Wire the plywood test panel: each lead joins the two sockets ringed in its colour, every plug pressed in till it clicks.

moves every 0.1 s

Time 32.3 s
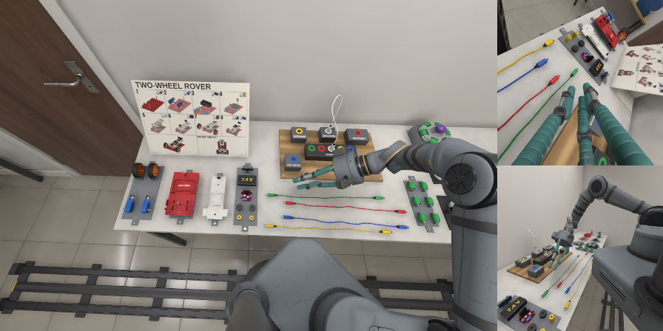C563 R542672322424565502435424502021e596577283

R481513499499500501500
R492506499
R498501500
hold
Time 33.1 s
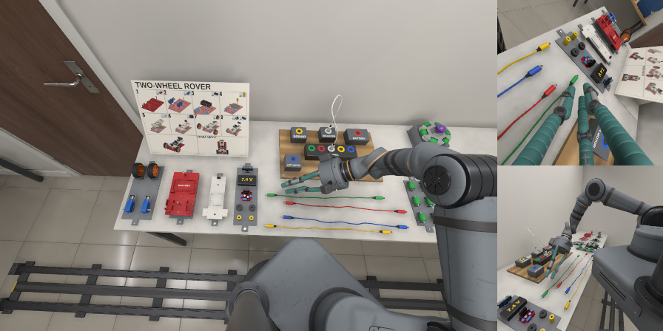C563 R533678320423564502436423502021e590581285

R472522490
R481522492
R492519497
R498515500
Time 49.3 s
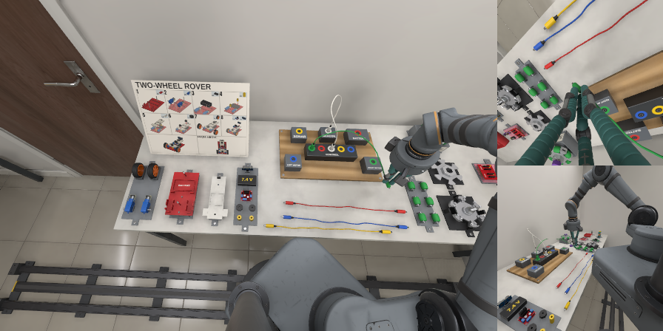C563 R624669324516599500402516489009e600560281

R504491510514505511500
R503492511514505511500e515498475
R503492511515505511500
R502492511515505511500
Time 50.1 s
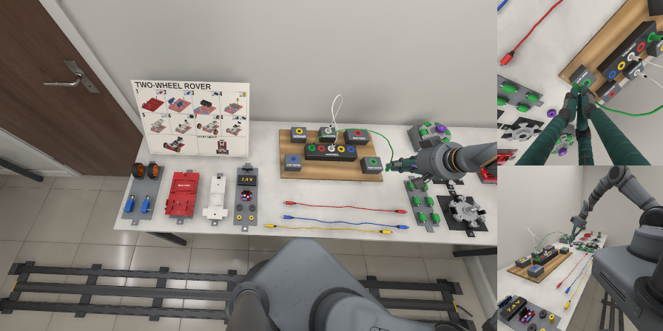C563 R626662335488590542401485505009e612560263

R498499515515504511500
R496501516514504511500
R494503517512504509500
R493504517509503506500
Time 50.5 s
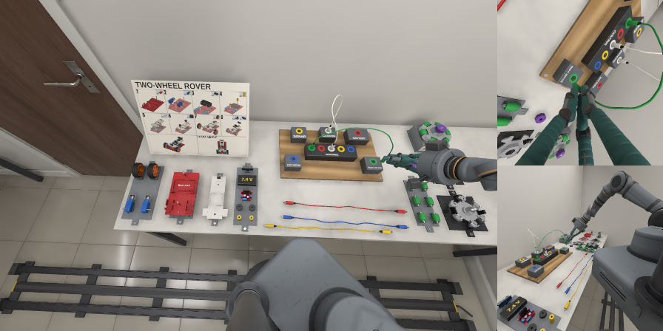C563 R625663342480578559405471507009e616568258

R494503511
R497501504501500502500
hold
hold
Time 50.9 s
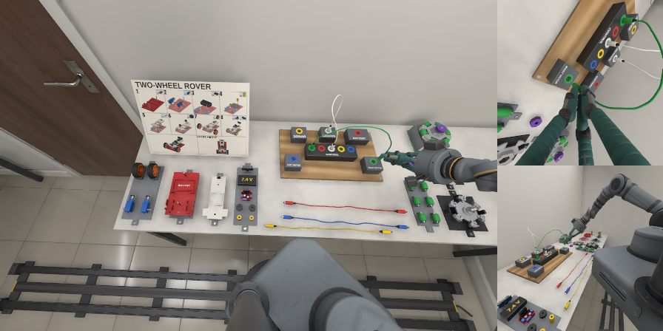C563 R624663344478576561405468507009e616570259

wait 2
R499501500
hold
R499500500
hold
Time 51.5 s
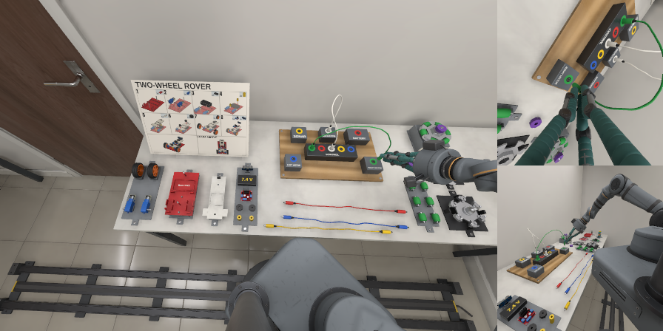C563 R623663344478577561405468507009e616570259

hold
hold
R500507504
R500513507500500499500
R500515506
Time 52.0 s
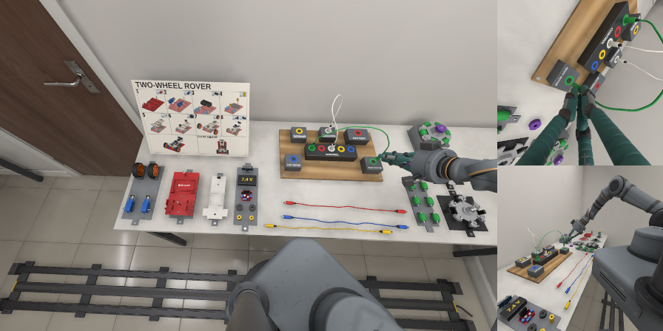C563 R624666345479577560405468507009e616572260

R500513502
R500510500
R501507500
R501506500
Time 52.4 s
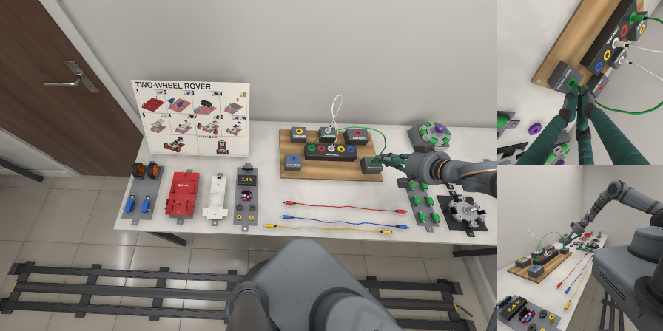C563 R624670346479576561405469506009e617576262

R501508500
R500510500
R500511500
R500513499
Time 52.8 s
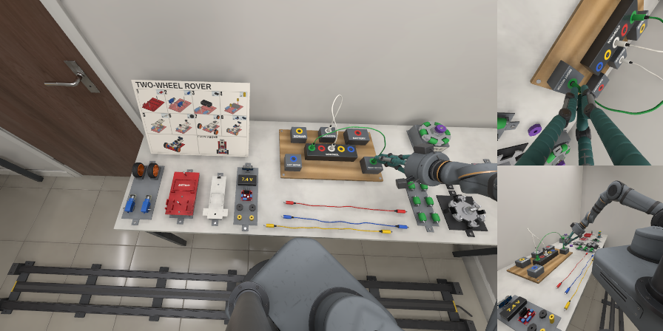C563 R624671347479576562405468506009e617577262

R500515499
hold
hold
hold
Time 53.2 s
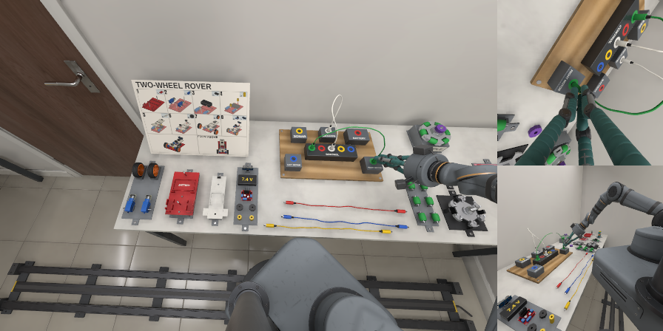C563 R624672347479575562405468506009e617578262

R500505499
R500499499
R500498499
hold
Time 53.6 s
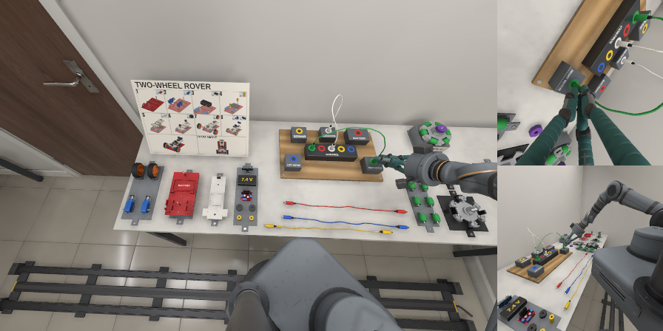C563 R624672346479577560405469507009e617577261

hold
R500498500500500500512
hold
hold
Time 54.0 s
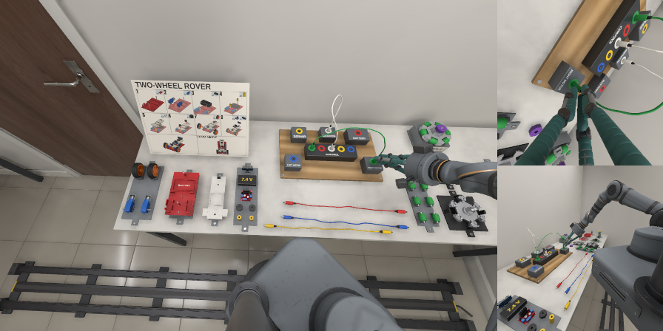C563 R624671346479577560405469507014e617576262

hold
hold
hold
R501495496
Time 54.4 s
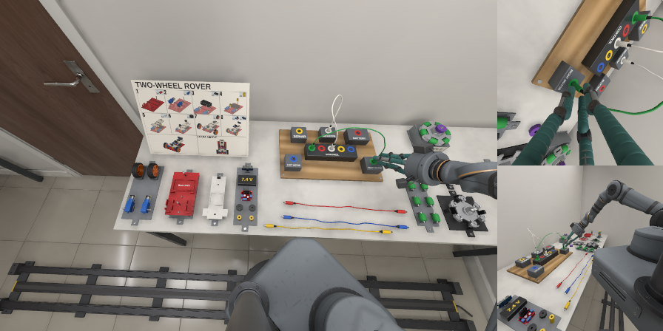C563 R624671346479577560405469507021e617576262

R502486491
R499477483500499501500
R491471475498498503500
R478473472495497506500
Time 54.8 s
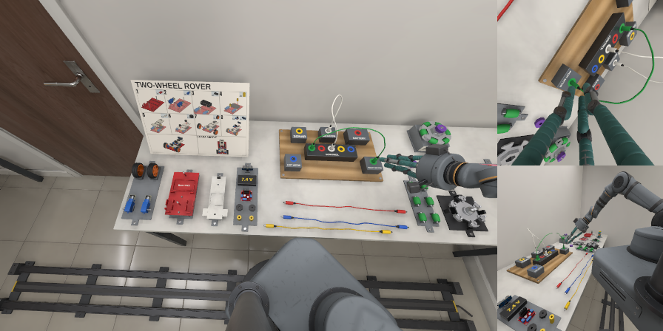C563 R621660337476577559406466506021e615568255

R463482475492495510500
R453492480490493512500
R449498485489493513500
R447502489489493513500
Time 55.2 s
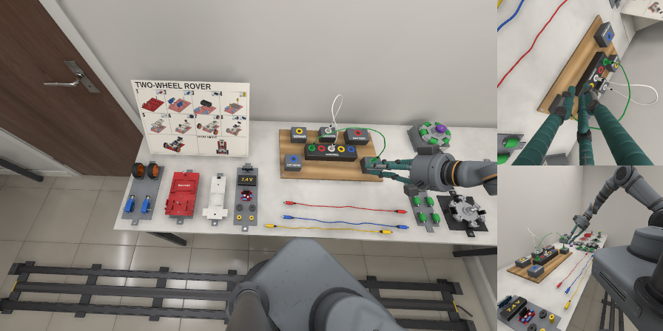C563 R601657329458579545413452504021e611561255

R446504491489493513500
R447507492490493513500
R448511490490493513500
R451515487490493513500
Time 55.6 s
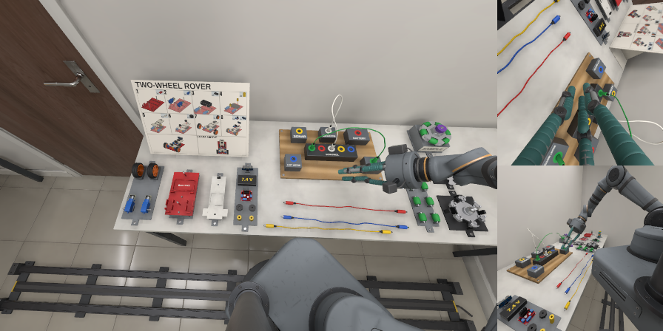C563 R578661325440575528423437504021e608563264

R454519484490493512500
R458522481491493512500
R463525478492494511500
R471524479494496508500
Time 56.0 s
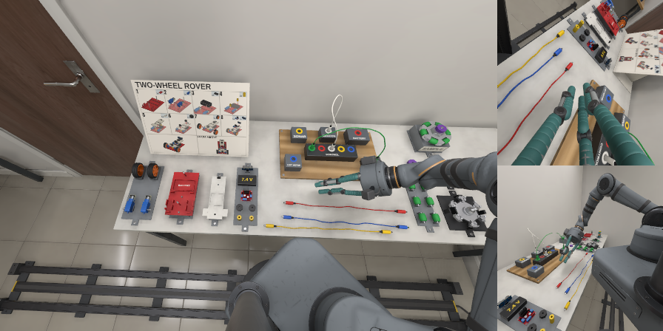C563 R561671316426566512434425507021e606572274

R479519483496498504500
R487511489498499502500
R495505496
Re498502496
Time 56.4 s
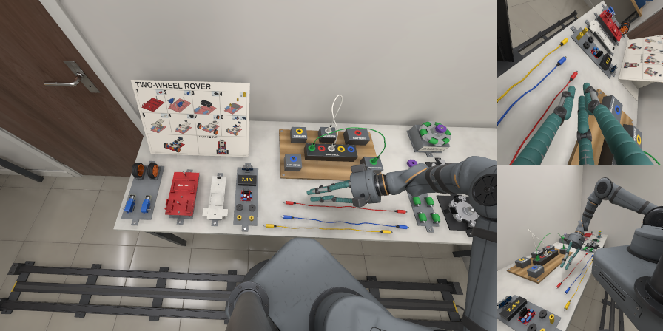C563 R556675312424564509436424508021e605577276

hold
hold
hold
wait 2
R501499500
